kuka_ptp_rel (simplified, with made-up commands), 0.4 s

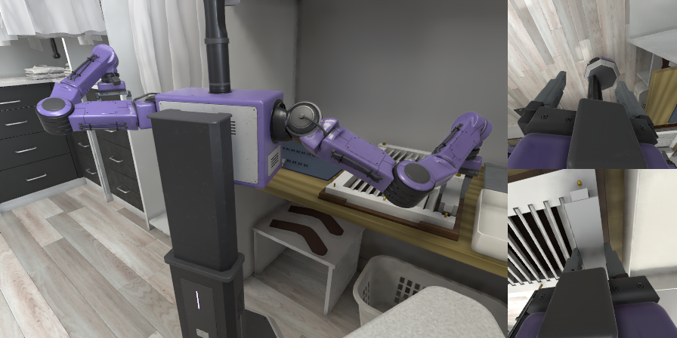R joints 146 120 56 89 -68 -130 35, 304 -680 89, 4 -1 -100, -24 -97 0, 44. L joints 89 141 122 125 -5 -154 104, 147 535 290, 0 0 -100, 77 -64 0, 94. Torso joints 805. Base. Camera -672 -415 528, 84 37 -40, 39 -92 -2

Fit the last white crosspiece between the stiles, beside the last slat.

R: PTP_REL {A1 -0.06, A2 -1.47, A3 -1.95, A4 -1.96, A5 0.53, A6 0.57, A7 -0.18}
R: GRIP(33.8)
L: PTP_REL {A1 -0.04, A2 -0.06, A3 0.02, A4 0.01, A5 -0.01, A6 0.03, A7 0.04}
